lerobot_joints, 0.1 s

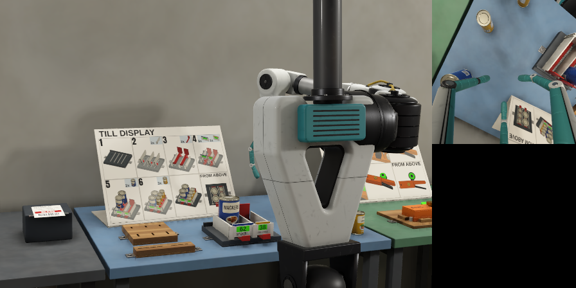R joints 97 45 -83 66 -92 99 114, 658 -295 948, -1 0 -100, 5 100 0, 76, tips 0 -44 199, 39 22 199, -39 22 199. Torso joints 292. Base. Camera -892 672 1298, 89 -44 -14, -45 -89 2
{"j1.pos": 96.7, "j2.pos": 44.7, "j3.pos": -83.1, "j4.pos": 65.8, "j5.pos": -92.0, "j6.pos": 98.6, "j7.pos": 113.7, "grip.pos": 43, "thumb_x.pos": 0.0, "thumb_y.pos": -44.2, "thumb_z.pos": 199.1, "index_x.pos": 38.5, "index_y.pos": 22.2, "index_z.pos": 199.3, "middle_x.pos": -38.5, "middle_y.pos": 22.3, "middle_z.pos": 199.4, "t1.pos": 292.0, "forward.pos": 0.0, "left.pos": 0.0, "turn_left.pos": 0.0}

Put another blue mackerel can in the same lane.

{"j1.pos": 97.1, "j2.pos": 43.3, "j3.pos": -83.5, "j4.pos": 52.8, "j5.pos": -94.0, "j6.pos": 97.6, "j7.pos": 104.4, "grip.pos": 44, "thumb_x.pos": 0.0, "thumb_y.pos": -44.4, "thumb_z.pos": 199.1, "index_x.pos": 38.8, "index_y.pos": 22.4, "index_z.pos": 199.4, "middle_x.pos": -39.3, "middle_y.pos": 22.8, "middle_z.pos": 199.4, "t1.pos": 292.0, "forward.pos": 0.0, "left.pos": 0.0, "turn_left.pos": 0.0}
